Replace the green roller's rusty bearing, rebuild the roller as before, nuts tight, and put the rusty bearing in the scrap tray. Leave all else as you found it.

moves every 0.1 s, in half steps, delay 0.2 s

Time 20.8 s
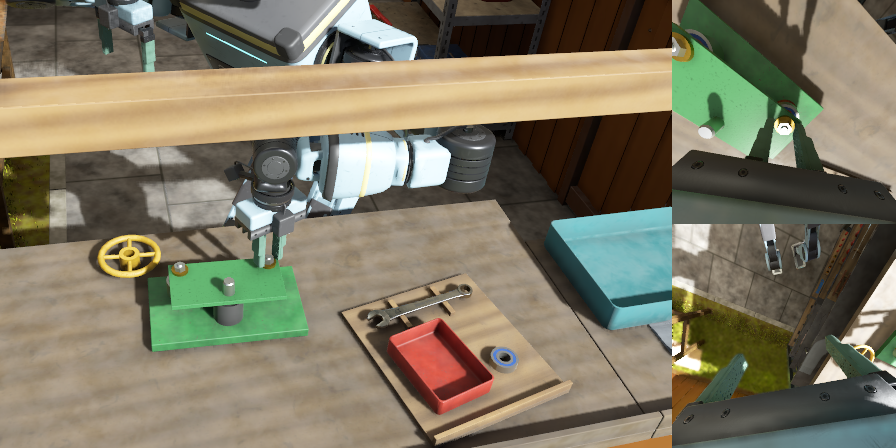C539 R416685586501600500578499437110e359666626 L491726495500600500585500553027e567673509

L500500500498616499500
L500500500498610499500
L500500500500570500500
L500500500500526500500
hold
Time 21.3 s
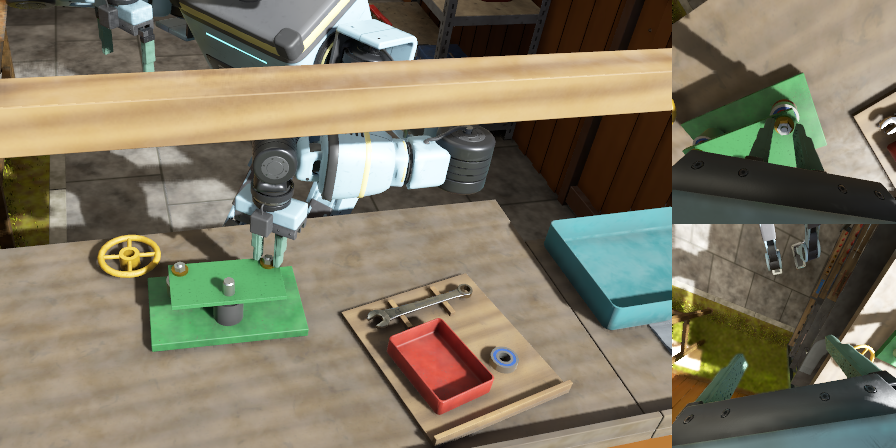C539 R416685586501600500578499437110e359666626 L491726495500600500588500452027e567674509

hold
L500500500500500500473
hold
hold
hold
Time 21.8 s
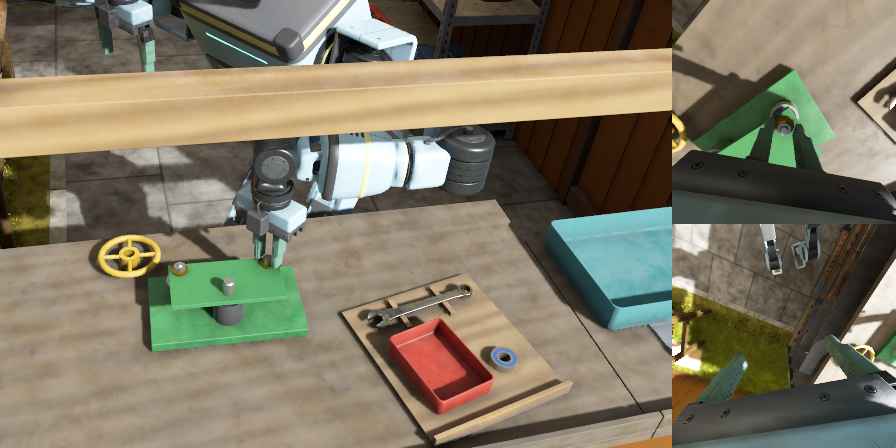C539 R416685586501600500578499437110e359666625 L491726495500600500581500442019e567674509

L500500500500490500500
L500500500500450500500e500494500
L500500500500408500500
L500500500502388501500
L500500500502384501500e498496499
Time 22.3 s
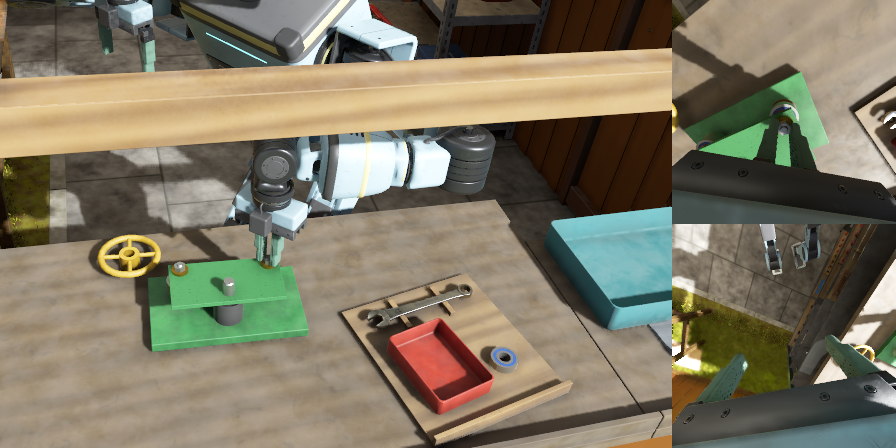C539 R416685586501600500578499437110e359666625 L491726495500600500593500464016e567674509

L500500500502382501500
L500500500500382500500
L500500500500382500500
L498500499500384503500e500498500
L498500499500382503500
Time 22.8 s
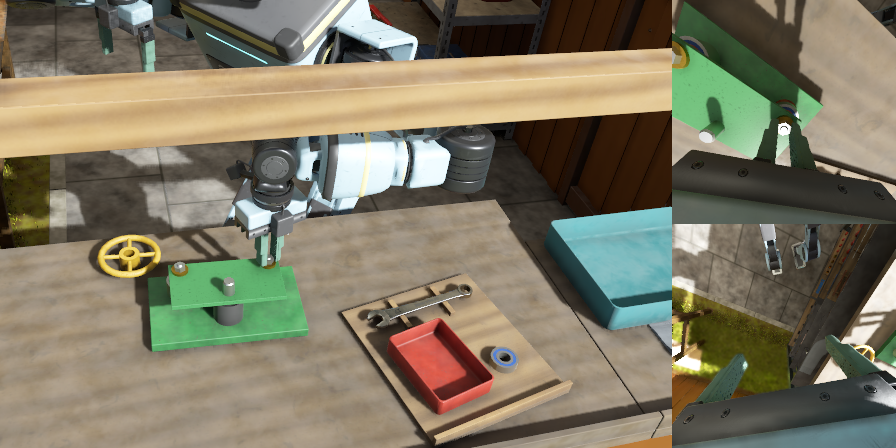C539 R416685586501600500578499437110e359666626 L491726495501600500576499565016e567673509

L498500499500382503500
L498500499500382500500e501494498
L498500499500382500500
L498500499500382500500
L498500499500382503500
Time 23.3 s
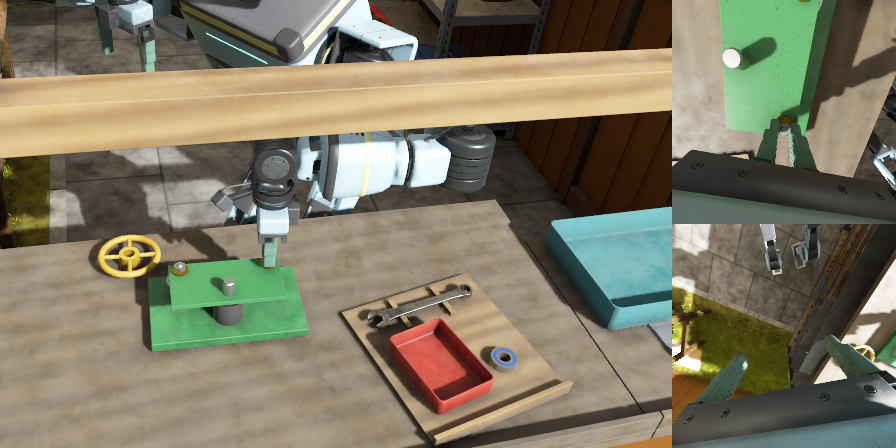C539 R416685586501600500578499437110e359666625 L491726495500600500477500597016e567673509

L498500499500382503500e503496500
L498500499502384501500
L498500499500382500500
L498500499500382500500e501498498
L498500499502382501500
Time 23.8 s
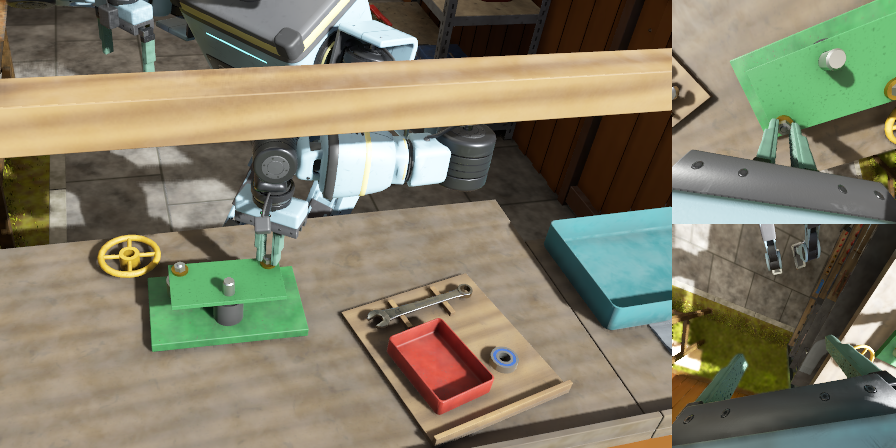C539 R416685586501600500578499437110e359666625 L491726495500600500403500524016e567672509

L498500499502382501500e503496500
L500500500500382500500
L500500500500384500500
Re500498500 L500500500500382500500e502496501
L500500500499390502500
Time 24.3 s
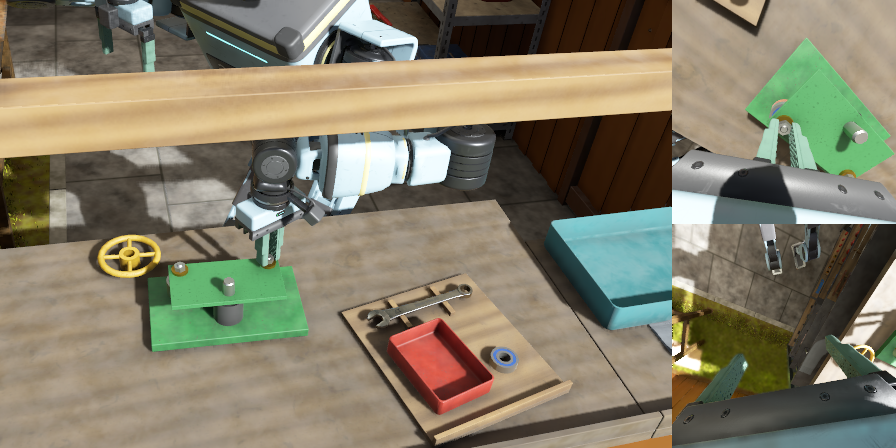C539 R416685586501600500578499437110e359666626 L491726495501600500434501425016e567672509

L500500500499432502500
L500500500502476501500
hold
hold
L500500500500500500511
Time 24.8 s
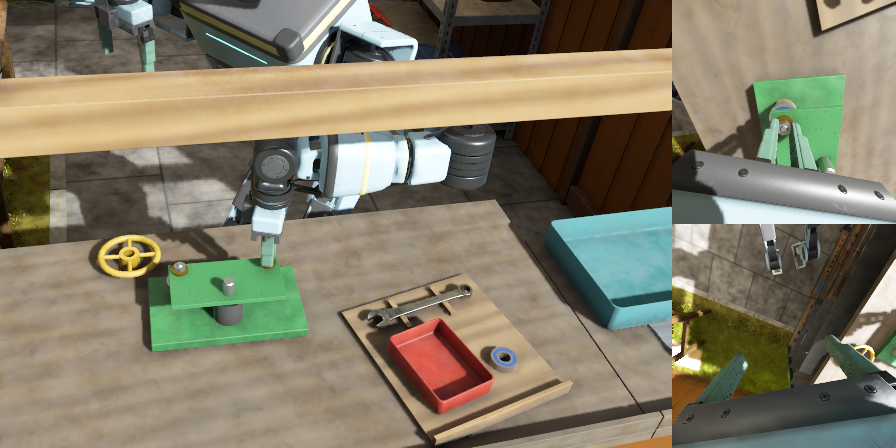C539 R416685586501600500578499437110e359666626 L491726495500600500491500400016e567672509

hold
hold
hold
L500500500500508500500
L500500500500548500500
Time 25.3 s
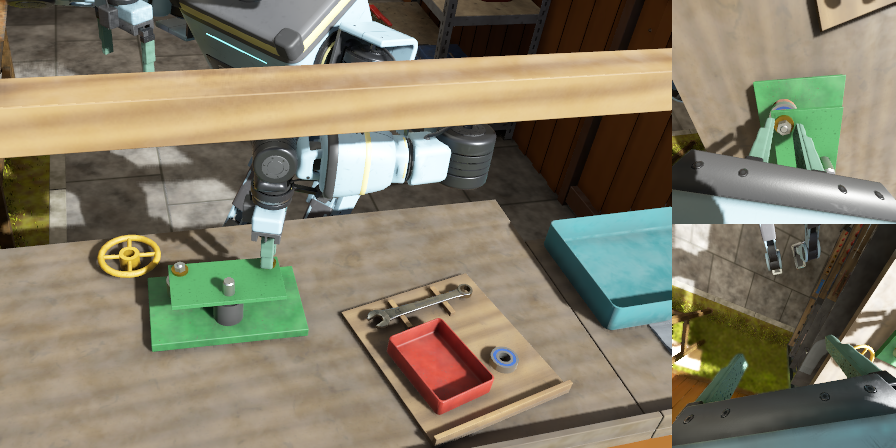C539 R416685586501600500578499437110e359666626 L491726495500600500491500400027e567672509

L500500500498592499500e499500502
L501500498498612499500
L500500500500616500500
L500500500500618500500e501500498
L500500500498618499500
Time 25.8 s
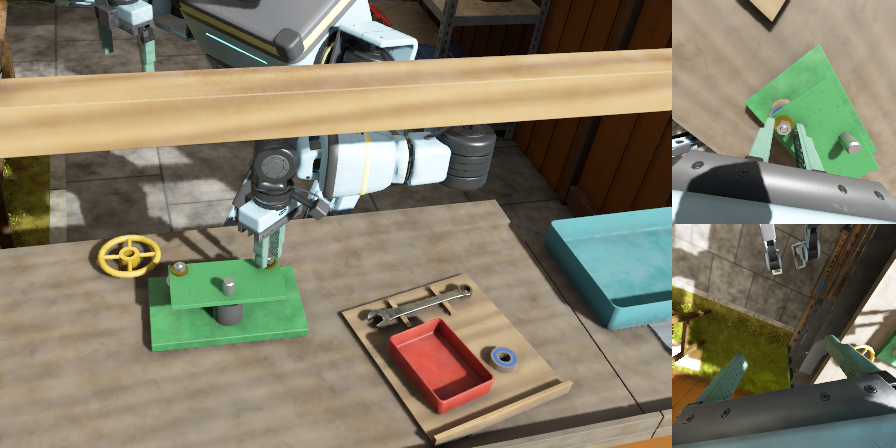C539 R416685586501600500578499437110e359666626 L491725495500600500431500427027e567672509

L500500500498618499500
L500502500500618500500e501500498
L500500500500618500500
L500500500498618499500
L500500500498616499500
